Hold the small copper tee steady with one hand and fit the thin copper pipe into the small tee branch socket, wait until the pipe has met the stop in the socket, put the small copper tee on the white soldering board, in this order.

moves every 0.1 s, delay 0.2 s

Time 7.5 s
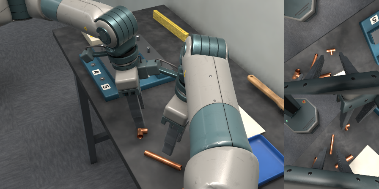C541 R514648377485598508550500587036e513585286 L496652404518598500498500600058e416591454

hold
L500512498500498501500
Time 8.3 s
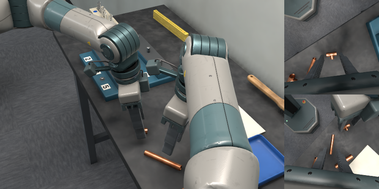C541 R514648377485598508550500587036e513585286 L496663403517599501495500600058e416596453

hold
hold
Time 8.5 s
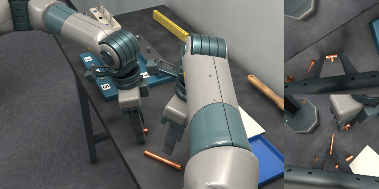C541 R514648377485598508550500587036e513585286 L496665403517599501495500600058e416598452

L499500499500500500460
L499499499500500500460
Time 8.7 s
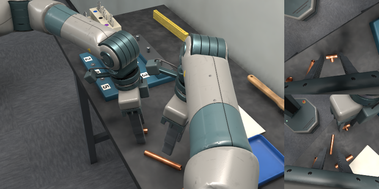C541 R514648377485598509550500587036e513585286 L496666403517599501495500600058e416599452

L500499499500500500460
L500499499500500500490
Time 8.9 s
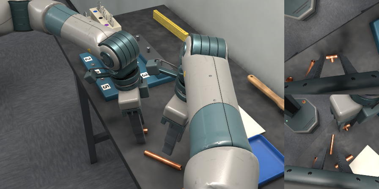C541 R514648377485598509550500587036e513585286 L496666403517599501495500600041e416599452

L500499499500500500490
L499499499500500500490
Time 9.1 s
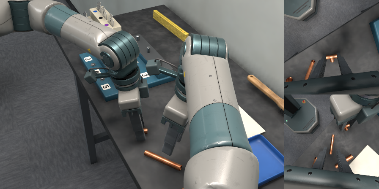C541 R514648377485598508550500587036e513585286 L496666403517599501495500600040e416599452

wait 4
L500486500
L500472501
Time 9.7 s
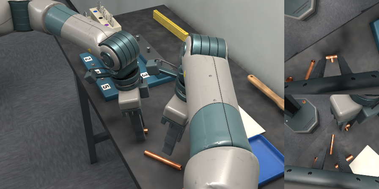C541 R514648377485598508550500587036e513585286 L496666403517599501495500600040e416599452

L501455503500502500500
L504449506500505500500
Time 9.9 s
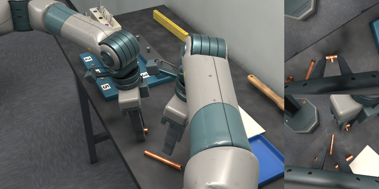C541 R514648377485598508550500587036e513585286 L496664403517599501495500600040e416599452

R499498499 L515451510500508500500
R499499499500501500500 L526460512500509500500
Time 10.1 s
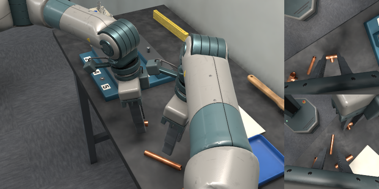C541 R514648377485598508550500587036e513585286 L497657404517599501496500600040e416595453

R499506499 L533474509500508500500
R499514499 L531486505
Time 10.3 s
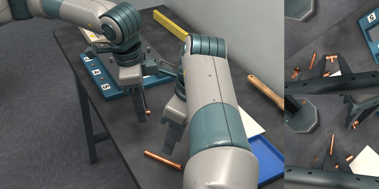C541 R514648377485598508550500587036e513585286 L499649406517599500500500600040e416591453

R499514499 L521494501500503499500
R499508499
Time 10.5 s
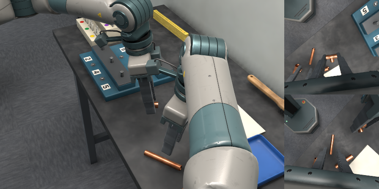C541 R514649377485598509550500586036e513585286 L505645408516599499505500600040e419588451

L503498499
hold
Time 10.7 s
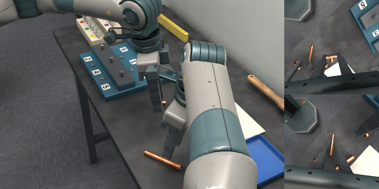C541 R514652377485598508550501586036e513587286 L508644408516599499507500600040e422587449

R499499499
hold
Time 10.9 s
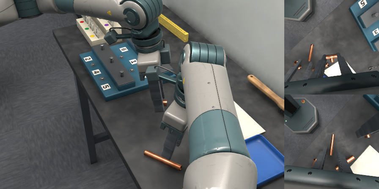C541 R514652377485598508550500586036e513587286 L509644408517599498507500600040e422587449

hold
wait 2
L499499498
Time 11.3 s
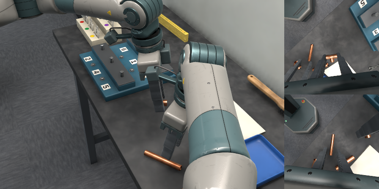C541 R514652377485598509550500586036e513587286 L509644408517598498507500600040e422587449

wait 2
R499512499
R499524500501499499500
R499534500
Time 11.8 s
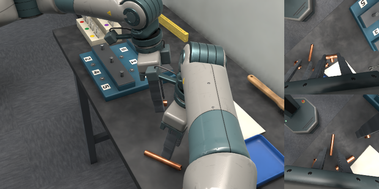C541 R514652377485598509550500586036e513587286 L509644408517598498507500600040e423587449

R500533499
R500526499500500500500
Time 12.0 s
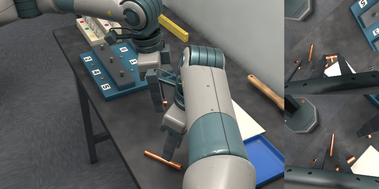C541 R514655377485598509550500586036e513589286 L509644408517598498507500600040e423587449

R499517499
R499508499
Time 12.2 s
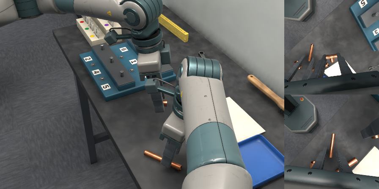C541 R514661377485599509550499587036e513592286 L509644408517599498507500600040e423587449

hold
hold
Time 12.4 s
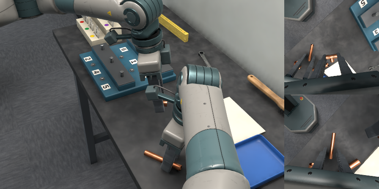C541 R514665377485598509550500587036e512595286 L509644408517599498507500600040e423587449

hold
R499499499500500500464
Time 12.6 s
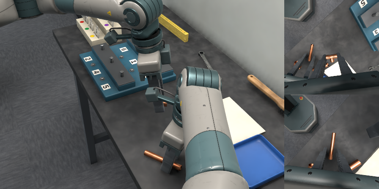C541 R514666377485598509550500587036e512595286 L509644408517598498507500600040e423587449

hold
hold
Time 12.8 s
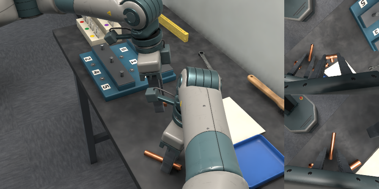C541 R514666377485598509550500587035e512595286 L509644408517598498507500600040e423587449

hold
hold
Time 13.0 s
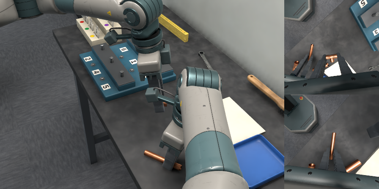C541 R514666377485598509550500587014e512595286 L509644408517599498507500600040e423587449

hold
R503486502501500499500
R507474505502498499500
R513466511507495496500
R518467516511492494500
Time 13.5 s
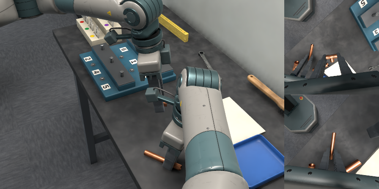C541 R514665377485598509550500587014e512595286 L509644408517599498507500600040e423587449

R524471521515490492500
R528474525517488492500
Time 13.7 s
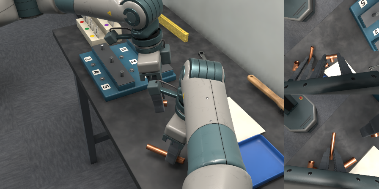C541 R516659379486598511548497588014e512592287 L509644408517599498507500600040e423587449

R530477528518488493500
R531480530518488493500
